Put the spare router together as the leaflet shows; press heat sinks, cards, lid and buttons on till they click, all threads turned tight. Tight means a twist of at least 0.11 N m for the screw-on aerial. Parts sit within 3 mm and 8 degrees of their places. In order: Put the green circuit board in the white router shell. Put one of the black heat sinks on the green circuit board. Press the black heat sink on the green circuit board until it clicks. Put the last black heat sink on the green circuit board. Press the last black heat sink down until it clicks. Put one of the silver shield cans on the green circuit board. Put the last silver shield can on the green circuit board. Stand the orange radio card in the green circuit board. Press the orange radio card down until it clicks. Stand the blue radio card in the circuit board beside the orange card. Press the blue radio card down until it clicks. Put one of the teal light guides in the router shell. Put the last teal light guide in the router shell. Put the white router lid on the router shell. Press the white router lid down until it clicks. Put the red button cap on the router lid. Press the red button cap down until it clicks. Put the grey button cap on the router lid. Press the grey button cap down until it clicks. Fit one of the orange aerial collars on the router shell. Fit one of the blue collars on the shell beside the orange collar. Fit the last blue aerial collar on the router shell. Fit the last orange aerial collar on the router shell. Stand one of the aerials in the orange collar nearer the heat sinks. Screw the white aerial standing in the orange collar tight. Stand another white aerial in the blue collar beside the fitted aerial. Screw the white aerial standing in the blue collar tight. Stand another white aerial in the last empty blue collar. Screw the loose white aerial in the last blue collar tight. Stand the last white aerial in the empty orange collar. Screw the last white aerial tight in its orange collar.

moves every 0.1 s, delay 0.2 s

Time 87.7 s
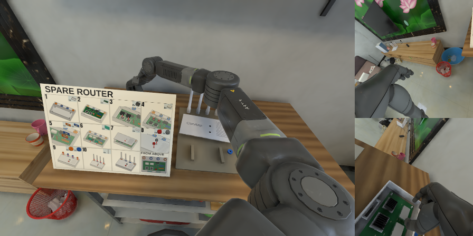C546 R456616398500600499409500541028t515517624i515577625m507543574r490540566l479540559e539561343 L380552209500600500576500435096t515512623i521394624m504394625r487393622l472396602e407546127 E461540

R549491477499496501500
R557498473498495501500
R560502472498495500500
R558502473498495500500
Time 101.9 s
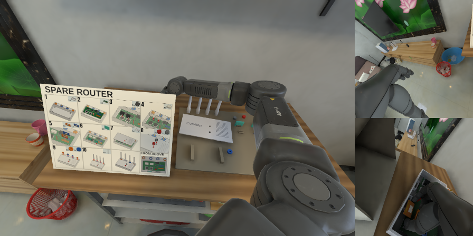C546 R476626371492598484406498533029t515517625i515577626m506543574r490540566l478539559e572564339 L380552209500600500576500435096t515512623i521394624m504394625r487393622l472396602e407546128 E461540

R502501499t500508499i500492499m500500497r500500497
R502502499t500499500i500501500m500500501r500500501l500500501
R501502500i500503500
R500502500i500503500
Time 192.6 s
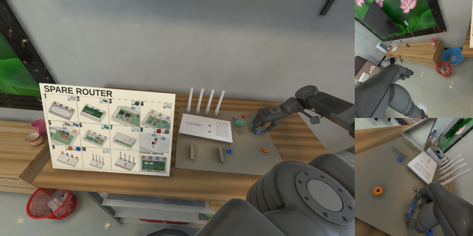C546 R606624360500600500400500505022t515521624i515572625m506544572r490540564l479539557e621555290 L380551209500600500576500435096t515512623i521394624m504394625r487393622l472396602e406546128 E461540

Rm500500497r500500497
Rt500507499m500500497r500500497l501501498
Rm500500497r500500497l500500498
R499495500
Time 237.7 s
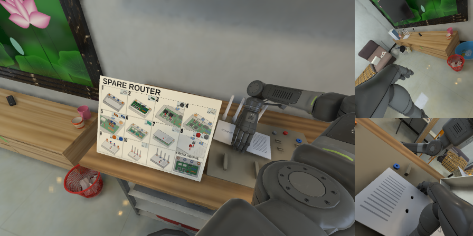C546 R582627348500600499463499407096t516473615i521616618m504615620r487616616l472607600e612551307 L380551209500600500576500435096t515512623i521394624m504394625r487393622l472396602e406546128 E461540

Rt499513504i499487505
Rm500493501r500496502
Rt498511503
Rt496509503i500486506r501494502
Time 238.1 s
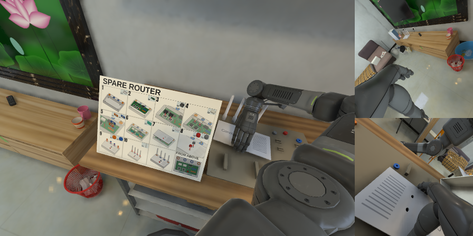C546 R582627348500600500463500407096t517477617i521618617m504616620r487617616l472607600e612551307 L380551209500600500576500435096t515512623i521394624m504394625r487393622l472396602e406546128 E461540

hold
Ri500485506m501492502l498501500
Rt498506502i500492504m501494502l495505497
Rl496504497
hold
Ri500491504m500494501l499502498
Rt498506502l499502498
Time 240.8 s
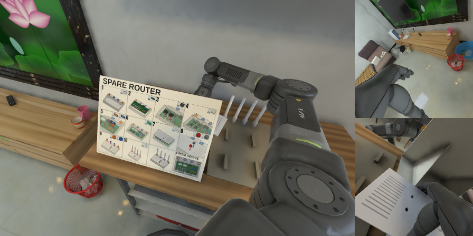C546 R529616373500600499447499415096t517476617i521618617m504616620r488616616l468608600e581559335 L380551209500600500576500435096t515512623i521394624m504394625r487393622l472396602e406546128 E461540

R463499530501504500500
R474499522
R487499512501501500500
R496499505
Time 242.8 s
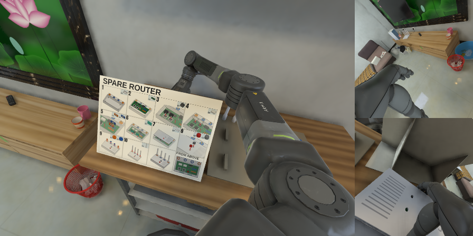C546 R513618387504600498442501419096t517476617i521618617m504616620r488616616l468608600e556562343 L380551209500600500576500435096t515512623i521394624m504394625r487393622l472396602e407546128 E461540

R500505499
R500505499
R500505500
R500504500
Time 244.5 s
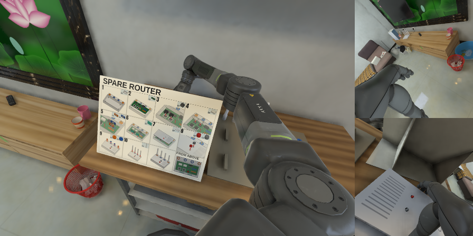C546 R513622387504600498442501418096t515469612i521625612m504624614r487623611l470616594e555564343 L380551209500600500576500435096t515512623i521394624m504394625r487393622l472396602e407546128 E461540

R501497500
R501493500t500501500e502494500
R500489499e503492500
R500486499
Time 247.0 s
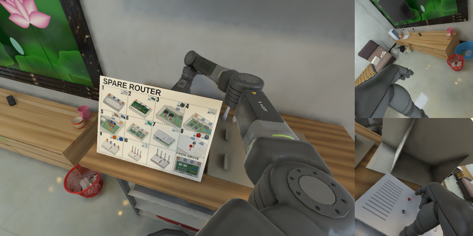C546 R513619386504600497442500419066t515492624i515602625m506543574r490540566l478539560e555562343 L380551209500600500576500435096t515512623i521394624m504394625r487393622l472396602e407546128 E461540

R500514500
R500517500
R500518500
Rt499504502
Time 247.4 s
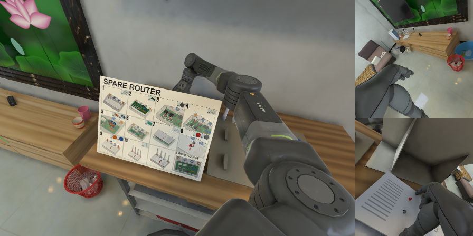C545 R512619387502600497442499419068t515489623i515601625m506543574r490540566l478539560e554563344 L380551209500600500576500435096t515512623i521394624m504394625r487393622l472396602e406546129 E461540

R501515501500500498500
R501510502t500506502
R501504502t500506502
R501497501t500506502i500499501
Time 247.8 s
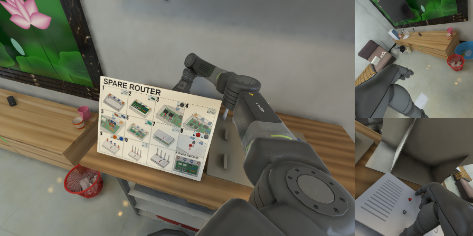C546 R513619387503600497442499419067t515490624i515601625m506543574r490540566l478539560e554563344 L380552209500600500576500435096t515512623i521394624m504394625r487393622l472396602e406546129 E461540

R500493500t499506502i499497501
R500494500i499496501
Rt499500500i499500500
Rt500497499i500503499
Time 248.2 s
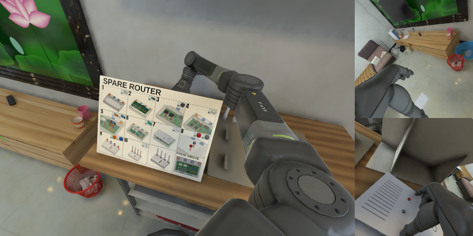C546 R513618386503600497442500419060t515496625i515598626m506543574r490540566l478539560e555562342 L380551209500600500576500435096t515512623i521394624m504394625r487393622l472396602e407546127 E461540

hold
hold
Re500493501
Rt500499500e500489501
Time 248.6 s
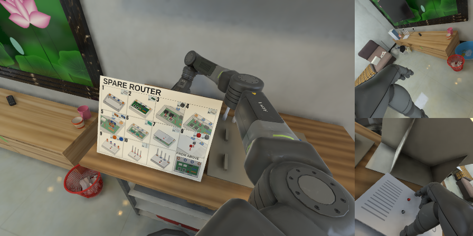C546 R513618386503600497442500419062t515493624i515597626m506543574r490540566l478539560e555562343 L380551209500600500576500435096t515512623i521394624m504394625r487393622l472396602e407546128 E461540

Re499487501
Re498489501
Re497489501
Re497489501
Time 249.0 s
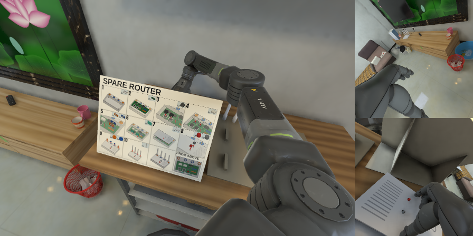C546 R513617386504600497442500419063t515492624i515597626m506543574r490540566l478539560e555557343 L380551209500600500576500435096t515512623i521394624m504394625r487393622l472396602e407546128 E461540

hold
Re498492500
hold
hold
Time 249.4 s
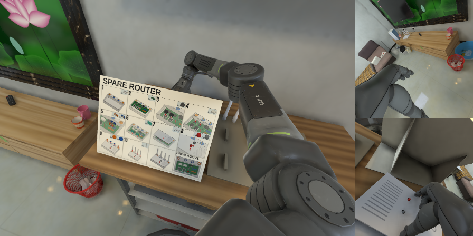C546 R513617386503600497442500419063t515492624i515597626m506543574r490540566l478539560e554554343 L381551209500600500576500435096t515512623i521394624m504394625r487393622l472396602e407546128 E461540

hold
R500497499t500502500i500503499
R502493498500501500500t500508500i500497499
R511484493500504500500t500511500i500493499
R524478487500509500500t500511500
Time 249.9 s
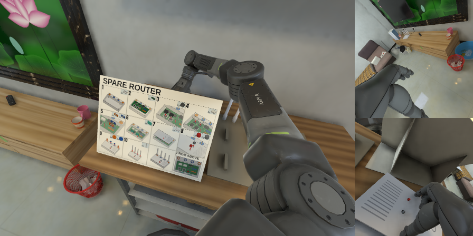C546 R513617386503600497442500419061t515494625i515597626m506543574r490540566l478539560e555552343 L381551209500600500576500435096t515512623i521394624m504394625r487393622l472396602e406546128 E461540

R540483477501515500500t500511499i500492499
R551494469501520501500t500511500i500489500e582496469
R557501465500522501500t500511500i500488500e584504456
R558502464500523501500t500511500i500488500
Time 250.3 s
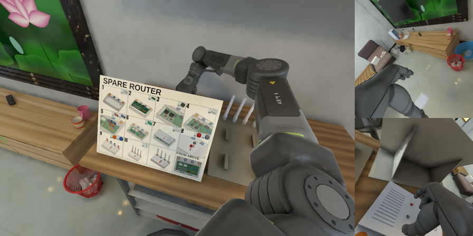C546 R524611380504600498431501428042t515508624i515587625m506543574r490540566l478539560e579549336 L381551209500600500576500435096t515512623i521394624m504394625r487393622l472396602e407546128 E461540

R557502464500523500500t500509500i500488500
R557502465500522500500t500508500i500495500
R557502465500522500500t500502500i500495500e550526435
R557503465500522500500t501503500e542529432
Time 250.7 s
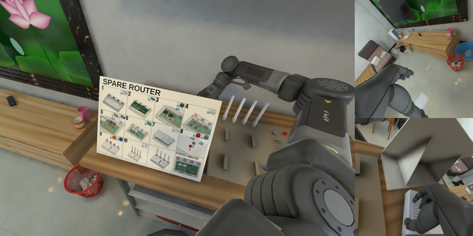C546 R549612365502600498410501456021t514522624i515571626m506543574r490540566l478539560e606555315 L380551209500600500576500435096t515512623i521394624m504394625r487393622l472396602e406546128 E461540

R556503465500523501500i501495499
R556503466500522500500t501508498i501490498m500500498r500500498l501501498
R558503467500522500500t500501500i500498500m500501500r500500499l501500500
R559503470500523500500i499503501m500500501e512514437
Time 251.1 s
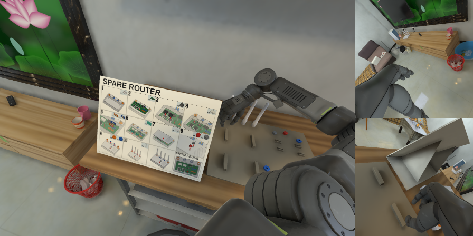C546 R568613353500600499402500482016t515524624i516568625m506543574r490540566l478539560e621565289 L380551209500600500576500435096t515512623i521394624m504394625r487393622l472396602e406546128 E461540

R560502484500522500500r500500501
R562502500500521499500
R563502514500520499500
R562503521500519499500
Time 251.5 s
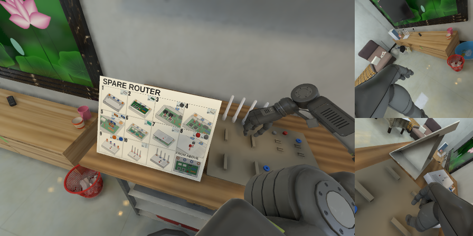C546 R592614345499600499401499512016t515525624i515568626m506543574r490540566l479539559e624569270 L380551209500600500576500435096t515512623i521394624m504394625r487393622l472396602e406546129 E461540

R562502524500519500500
R562502525500519499500
R562501525500519499500
R560502524501518499500
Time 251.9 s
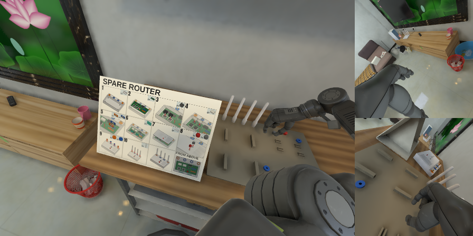C546 R616615352499600499407499537016t515525624i515568626m506543574r490540566l479539560e624568274 L380551209500600500576500435096t515512623i521394624m504394625r487393622l472396602e406546128 E461540

R548501520501515499500
R534501515501511498500
R517499509500506498500
hold
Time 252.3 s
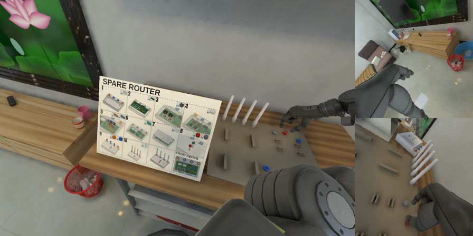C546 R638616360499600500418499558016t515525624i515568626m506543574r490540566l479539560e622566285 L380551209500600500576500435096t515512623i521394624m504394625r487393622l472396602e406546128 E461540

hold
hold
R499499501
R499501501
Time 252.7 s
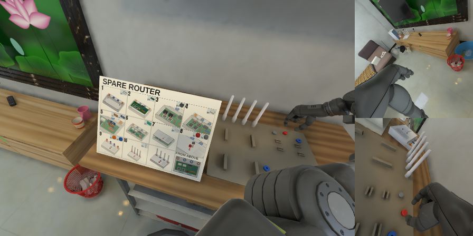C546 R641616362500600500420500560016t515525624i515568626m506543574r490540566l479539560e621565286 L380551209500600500576500435096t515512623i521394624m504394625r487393622l472396602e406546128 E461540

R499509501
R499518501
R500522501
R499521501
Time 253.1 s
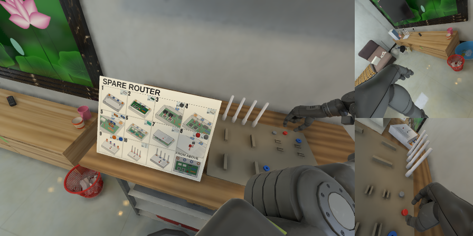C546 R641621362500600500420500560016t515525624i515568626m506543574r490540566l479539560e621567287 L380551209500600500576500435096t515512623i521394624m504394625r487393622l472396602e406546128 E461540

R499515501
R499509501
R499504500
hold
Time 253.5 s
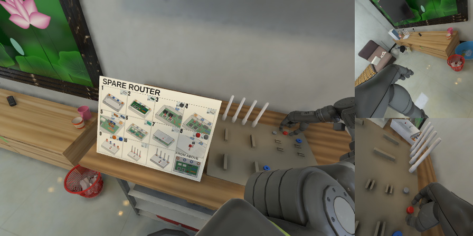C546 R641627362500600500420500560016t515525624i515568626m506543574r490540566l479539560e620569289 L380551209500600500576500435096t515512623i521394624m504394625r487393622l472396602e406546128 E461540

hold
Rt500503500i500497500
Rt500506500i500495500
Ri500494500
Rt500505500i500494500
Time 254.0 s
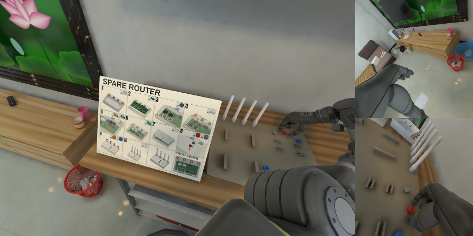C546 R641627362500600500420500560013t515527624i515567626m506543574r490540566l479539560e620570289 L380551209500600500576500435096t515512623i521394624m504394625r487393622l472396602e406546128 E461540

Rt500504500i501493500
Rt500504500i501493500
Rt500501500i501496499
Rt500506498i501493497m500500498r500500499l500500499
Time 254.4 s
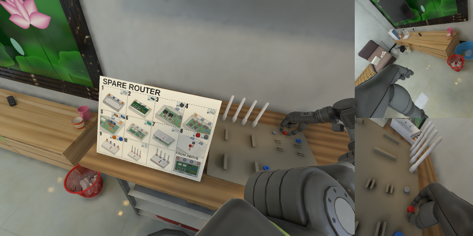C546 R641627362500600500420500560006t515532625i515562626m506543574r490540566l479539560e620570289 L380551209500600500576500435096t515512623i521394624m504394625r487393622l472396602e406546128 E461540

Rt501511496i502489496m500500497r500500497l500500497
Rm500500497
Rt501511497m500500497r500500497l501500497
Rm500500497r500500497l501501497
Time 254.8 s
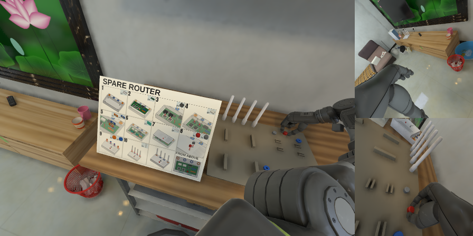C546 R641627362500600500420500560005t515532624i516560626m506543572r490540564l479539558e620570289 L380551209500600500576500435096t515512623i521394624m504394625r487393622l472396602e406546128 E461540

Rm500500497r500500497
hold
Rm500500497r500500497l500500498
hold
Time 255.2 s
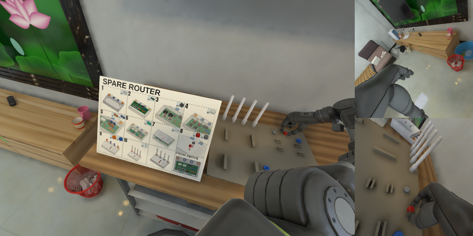C546 R641627362500600500420500560005t515533624i516560626m506544568r491540560l479540554e620570289 L380551209500600500576500435096t515512623i521394624m504394625r487393622l472396602e406546128 E461540

R499497500
R499492500m500500497r499501498l500501499
R496480500
R490465498
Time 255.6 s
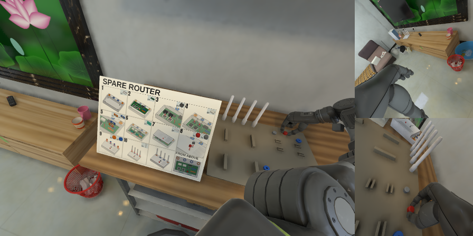C546 R641626362500600500420500560005t515533624i516561626m506544566r490540558l479540552e620569288 L380551209500600500576500435096t515512623i521394624m504394625r487393622l472396602e406546128 E461540

R477463494m500501498r500501499l500501499
R460474488
R446488484
R438496482t502510497r500502499
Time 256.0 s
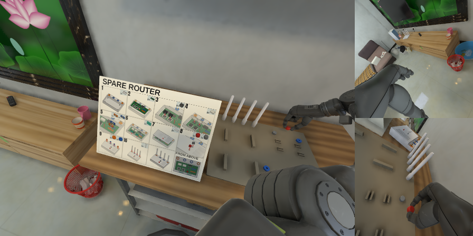C546 R631614359501600500420501560005t515533624i516561626m506545563r490542557l478542551e623566279 L380551209500600500576500435096t515512623i521394624m504394625r487393622l472396602e406546128 E461540

R434498482
R431499481e500507467
R431499483 Le501500499
R431499488
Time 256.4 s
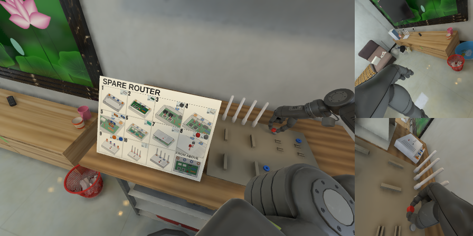C546 R609613352501600500420501560005t516533624i516561626m506545563r490543556l478542551e625567264 L380551209500600500576500435096t515512623i521394624m504394625r487393622l472396602e405546128 E461540

R432498498
R435500514e500498524
R437499528
R440499535
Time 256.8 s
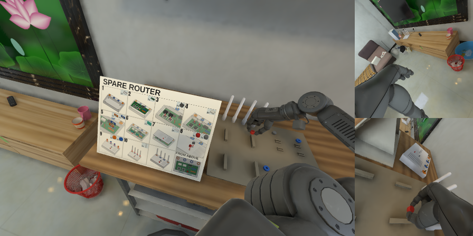C546 R583614351501600500420501560005t516533624i516561626m506545563r490543556l478542551e625566266 L380551209500600500576500435096t515512623i521394624m504394625r487393622l472396602e406546129 E461540

R441499536
R441499535
R440498535e483490559
R440498536e477490558
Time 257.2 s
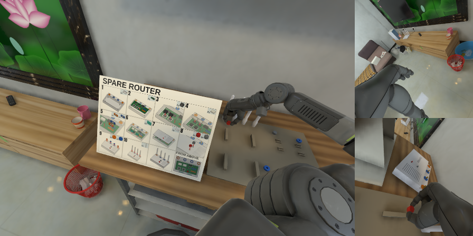C546 R560613364501600499420501560005t516533624i516561626m506545563r490543556l478542551e622561287 L380551209500600500576500435096t515512623i521394624m504394625r487393622l472396602e406546128 E461540

R440498536
R440499535
R439499531
R437499517
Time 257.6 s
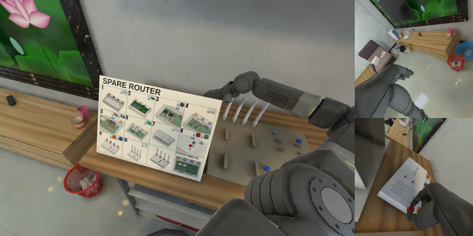C546 R534613379501600499420501560005t516533624i516561626m506545563r490543556l478542551e611556310 L380551209500600500576500435096t515512623i521394624m504394625r487393622l472396602e406546128 E461540

R440500503501500501500
R453503493
R472506491
R488505494
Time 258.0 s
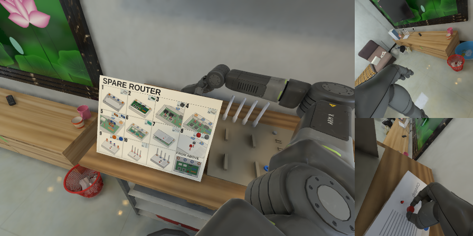C546 R515613380500600500420500560005t517533624i516561626m506545563r490543556l478542551e598553324 L381551209500600500576500435096t515512623i521394624m504394625r487393622l472396602e406546128 E461540

hold
hold
R500499501
hold
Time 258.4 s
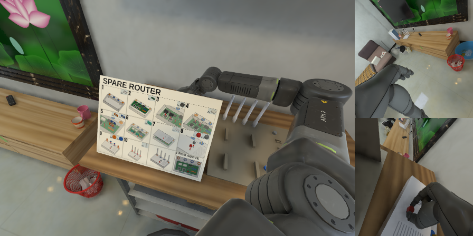C546 R511615379500600500420500560005t516533624i516561626m506545563r490543556l478542551e597553325 L380551209500600500576500435096t515512623i521394624m504394625r487393622l472396602e406546128 E461540

R500499500505500498500
R500500499513500496500
R500501498518500494500
R500501498520500494500
R499500498515500496500
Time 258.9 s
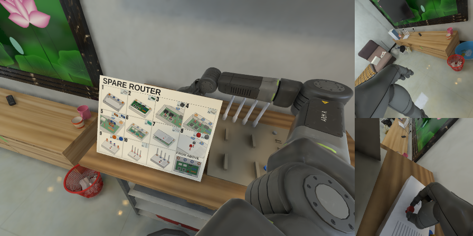C546 R512615379503599511420496560005t516533624i516561626m506545563r490543556l478542551e598554324 L380551209500600500576500435096t515512623i521394624m504394625r487393622l472396602e406546128 E461540

hold
hold
hold
R500500501
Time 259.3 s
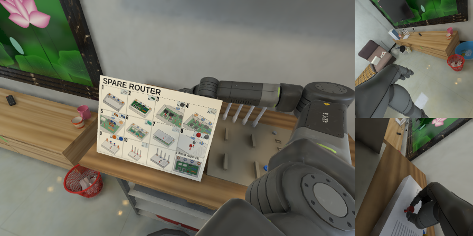C546 R512615379507596527420490559005t517533624i516561626m506545563r490543556l478542551e599554323 L380551209500600500576500435096t515512623i521394624m504394625r487393622l472396602e406546128 E461540

hold
R500500501
R499500502
hold
hold
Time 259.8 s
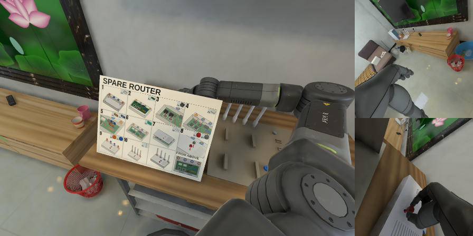C546 R512615380508596527420490559005t517533624i516561626m506545563r490543556l478542551e599554323 L380551209500600500576500435096t515512623i521394624m504394625r487393622l472396602e406546128 E461540

hold
R501500501493500502500
R501500502485500504500
R501499503481500506500e497495504
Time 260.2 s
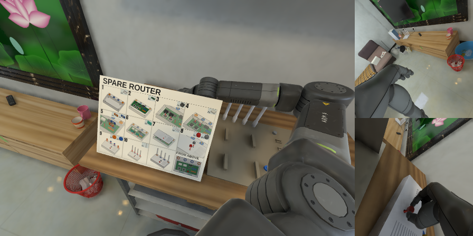C546 R512615380506597521420492559005t517533624i516561626m506545563r490543556l478542551e599554324 L380551209500600500576500435096t515512623i521394624m504394625r487393622l472396602e406546128 E461540

R501498503481499506500
R501498502488500504500
R500499500494500501500
hold
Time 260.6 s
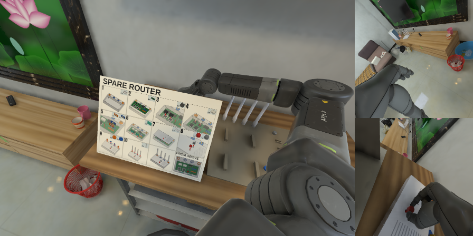C546 R512615380500600502420499560005t517533624i516561626m506545563r490543556l478542551e597553325 L380551209500600500576500435096t515512623i521394624m504394625r487393622l472396602e406546128 E461540

Rt500510497
hold
hold
hold
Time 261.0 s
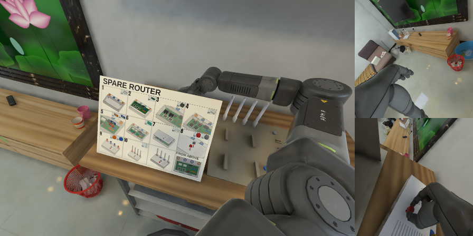C546 R512615380500600500420500560005t516533624i516561626m506545563r490543556l478542551e597553325 L380551209500600500576500435096t515512623i521394624m504394625r487393622l472396602e406546128 E461540

hold
R499500500
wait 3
R500501500
R501503501500500501500
R501504501
R501505501
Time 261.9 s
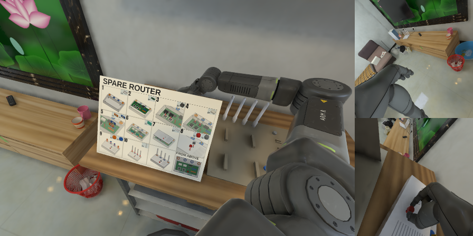C546 R512615379500600500420500560005t516533624i516561626m506545563r490543556l478542551e597553325 L380551209500600500576500435096t515512623i521394624m504394625r487393622l472396602e406546128 E461540

R500505500
R499505500
R499504500
hold
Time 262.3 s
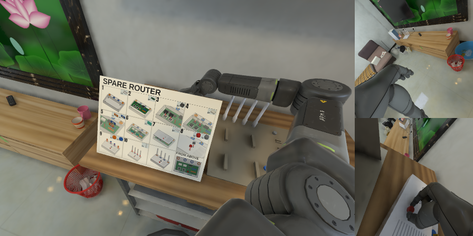C546 R512618380499600500420499560005t516533624i516561626m506545563r490543556l478542551e597553325 L380551209500600500576500435096t515512623i521394624m504394625r487393622l472396602e406546128 E461540

R500499500
hold
hold
hold
